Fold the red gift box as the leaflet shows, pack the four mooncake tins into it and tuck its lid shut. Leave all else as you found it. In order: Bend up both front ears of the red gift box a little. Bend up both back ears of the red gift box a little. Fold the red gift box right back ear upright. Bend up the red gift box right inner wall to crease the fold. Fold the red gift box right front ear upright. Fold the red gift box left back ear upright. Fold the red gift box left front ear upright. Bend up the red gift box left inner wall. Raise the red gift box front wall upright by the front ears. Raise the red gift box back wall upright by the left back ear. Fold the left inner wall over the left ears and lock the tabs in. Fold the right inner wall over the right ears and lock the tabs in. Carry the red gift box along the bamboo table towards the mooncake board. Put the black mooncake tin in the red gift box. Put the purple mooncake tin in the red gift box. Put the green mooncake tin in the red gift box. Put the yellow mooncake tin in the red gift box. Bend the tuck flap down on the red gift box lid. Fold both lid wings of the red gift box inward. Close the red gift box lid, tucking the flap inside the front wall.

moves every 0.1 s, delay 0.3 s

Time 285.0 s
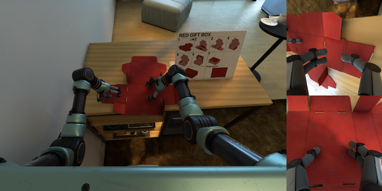C557 R510674366441580506500493600073t500454645i512545647m488545646e552614284 L459666349542590510409542504031t500524630i512477631m488476631e436625266 E500557

L522509498499500507500
L521495502500500506500
L517487501
L512485501500500496500
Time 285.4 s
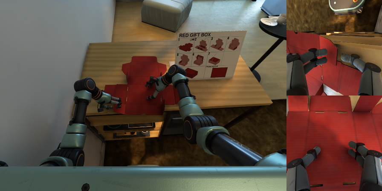C557 R510674366441580506500493600073t500455646i512545647m488545646e552614285 L462676338542591501409542501031t500524630i512477631m488476631e438628258 E500557

L510487501500501490500
L508488501500501488500
L509488501499500487500
L515488501499500487500
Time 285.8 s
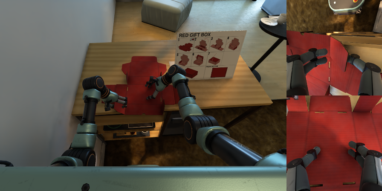C557 R510674366441580506500493600073t500454646i512545647m488545647e551614285 L469671338539592502408539501031t500524630i512477631m488476631e446628259 E500557

L521489501500500487500t500500499
L525493501500500487500
L525498500500500487500
L524503500500500486500t500499499
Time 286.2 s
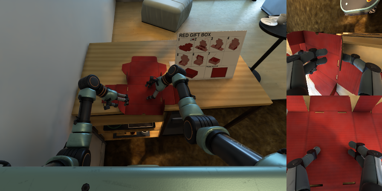C557 R510674366441580506500493600073t500454646i512545647m488545647e552614285 L474666338556583501417556501031t500525630i512477631m488476631e442627259 E500557

L521508500500500487500
L517510501500501492500t500499500
L513510501
L509508501
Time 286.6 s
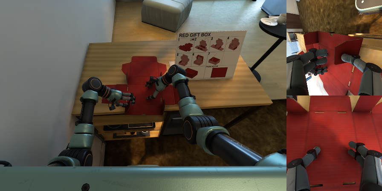C557 R510674366441580506500493600073t500454646i512545647m488545647e552614285 L485664338572570501430572502032t500525629i512477631m488476631e444628259 E500557

L507507500
L504505501t500500501
Rt500505500 L502504501
Rm500503501 L500503501
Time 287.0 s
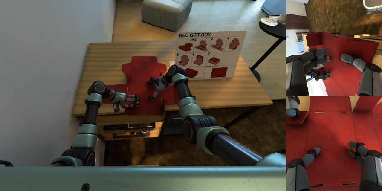C557 R510674366441580506500493600073t500454646i512545647m488545647e552614285 L491668338577564500436576503031t500524629i512477631m488476631e446628259 E500557

hold
hold
L498498501499500499500t500502501
L494494501
L489490501500500501500
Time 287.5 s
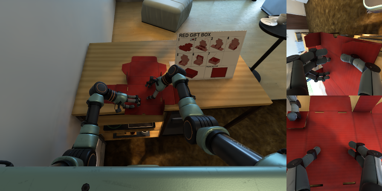C557 R510674366441580506501492600073t500455645i512545647m488545647e552614285 L492669338576565501435576503030t500523629i512477631m488476631e447628259 E500557

L486490501500500503500
L481490501500500508500t500501500
L477492502500500512500
L476497502500500514500
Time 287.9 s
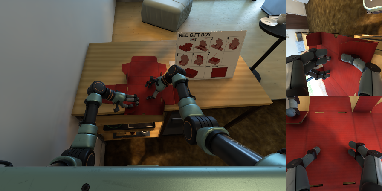C557 R510674366441580507501492600073t500454645i512545647m488545647e551614284 L490667338576565500435576502031t500524630i512477631m488476631e445628259 E500557

L478502504500500514500t500499500
L485502518501500515500
L489500532503499517500
L485500536505499517500
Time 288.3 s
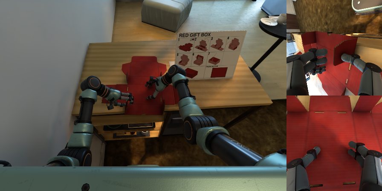C557 R510674366441580507501492600073t500454645i512545647m488545647e552614284 L480664338565576501424565502032t500525630i512477631m488476631e443628259 E500557

L476502534508498516500
Rt500505501 L464505527511498513500
Rm500503500 L456507522513498510500
L453508520514498509500
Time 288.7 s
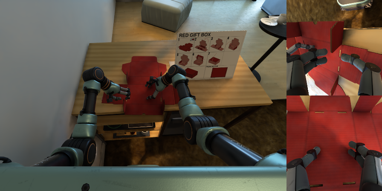C557 R510674366441580507501492600073t500454645i512545647m488544647e551614284 L472664349545589505410544504031t500524630i512477631m488476631e446624268 E500557

L453511519513498510500
L458520515510498509500
L465528509506498507500
L479526504503498504500
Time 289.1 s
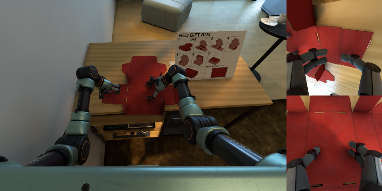C557 R510674366441580506500493600073t500454646i512545647m488545647e552614285 L454667360528593523404528507031t500524630i512477631m488476631e439624269 E500557

L494517501
Rm500503501 L505508500
Rt500505500 L510504500t500501500
L513503500
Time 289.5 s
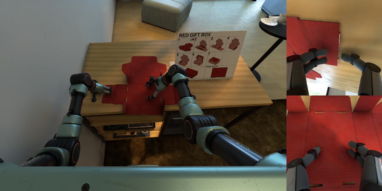C557 R510674366441580506500493600073t500454646i512545647m488545646e552613285 L439677365518593533402517507031t500524630i512477631m488476631e432624266 E500557

Rm500502501 L512502500i500498501
L509499500
L507495500500501499500
L505491500500501498500t500498500
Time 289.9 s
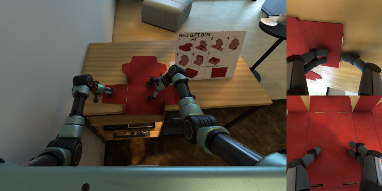C557 R510674366441580506500493600073t500455646i512545647m488545646e552614285 L441678365517592534402516507030t500524629i512478630m488476631e434624267 E500557

L505489500
L507487501499501497500t500495499
L509485501
L511484501500501497500t500493498
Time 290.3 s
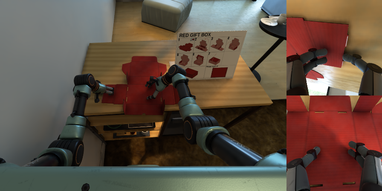C557 R510674366441580506500492600073t500454645i512545647m488545647e552614284 L443676365518592534402517507035t500528631i512476631m488476631e435625266 E500557

L514485501500501496500t500492497
L517486500500501496500t500491497
L520487500499501496500t500490497
L521491500499501496500t500490497
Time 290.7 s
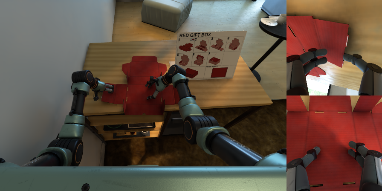C557 R510674366441580506501492600073t500454645i512545647m488545647e552614285 L445670365521592533402519508036t500529631i512476631m488476631e435624267 E500557

L521495499499501496500t500491498
L520498499t500493500
L519499499499501497500t500497501
L516500499499501497500t500500502
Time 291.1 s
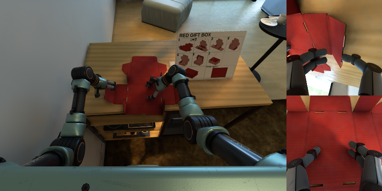C557 R510674366441581506501492600073t500455645i512545647m488545647e552614285 L450663365525591534403523510031t500524628i512476631m488476631e437624268 E500557

Rt500505501 L512501499t500503504
Rm500502501 L499502499t500504504
L486503499499499501500t500506505
L477505500499499502500t500506504
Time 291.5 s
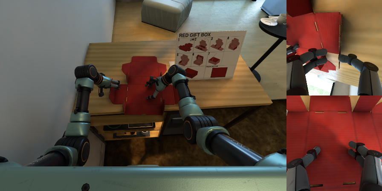C557 R510674366441580506501492600073t500454645i512545647m488545647e552614285 L456661365528590533404526511024t500517626i512476631m488476631e441624268 E500557

L473506501499499501500t500506503
L466508502498501496500
Rm500502500 L462510503496503491500t500501499
Rt500505500 L479514502497504488500
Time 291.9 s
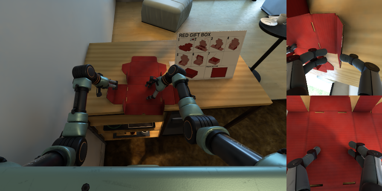C557 R510674366441580506500493600073t500455646i512545647m488545647e552614285 L451662365526591533404524510029t500522630i512476631m488476631e437624268 E500557

L504519501499504487500
L519519500500504487500
L521516500500504488500
L513509500
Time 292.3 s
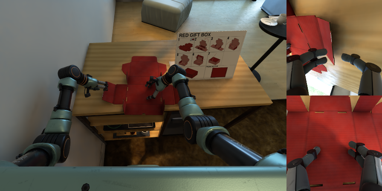C557 R510674366441580506500493600073t500454646i512545647m488545646e552614285 L439667365538588528407536512032t500525630i512476631m488476631e424620270 E500557

L504503501500501498500
Rm500502501
hold
hold
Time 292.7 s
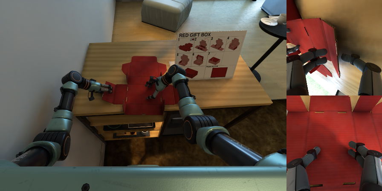C557 R510674366441580506500493600073t500454645i512545647m488545646e552614285 L446673365553581526415550517032t500525630i512476631m488476631e424620271 E500557

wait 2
L501502501
L501502502
hold
L500500501
